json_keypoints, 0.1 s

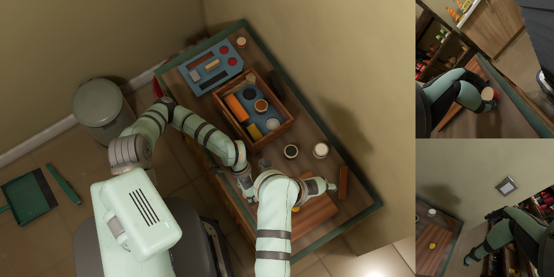R 475 -2 470, 0 0 -100, 100 0 0, 81, tips 13 -10 103, 18 89 104, 3 90 105. L 352 120 38, 0 0 -100, -30 95 0, 27, tips 13 -19 104, 18 -59 105, 4 -59 105. Base. Camera 273 -203 1615, 0 33 -95, 97 -24 -8
{"right": {"points": [475.0, -1.9, 589.8, 425.0, -1.6, 469.7, 525.6, -2.0, 470.0], "thumb": [12.6, -10.3, 103.3], "index": [17.8, 89.0, 104.3], "middle": [3.4, 89.6, 105.3]}, "left": {"points": [352.1, 119.7, 158.0, 345.1, 142.5, 38.0, 359.3, 97.5, 37.9], "thumb": [13.0, -19.3, 104.2], "index": [17.6, -59.2, 105.1], "middle": [3.5, -59.2, 105.4]}, "base": [0.0, 0.0, 0.000]}

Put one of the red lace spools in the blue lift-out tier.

{"right": {"points": [474.9, -2.0, 589.9, 425.0, -1.6, 469.8, 525.5, -2.0, 470.1]}, "left": {"points": [353.2, 122.6, 190.9, 348.4, 138.4, 70.9, 358.3, 107.5, 70.8], "thumb": [14.1, -37.3, 99.2], "index": [17.3, -46.8, 102.2], "middle": [3.8, -51.6, 103.4]}}
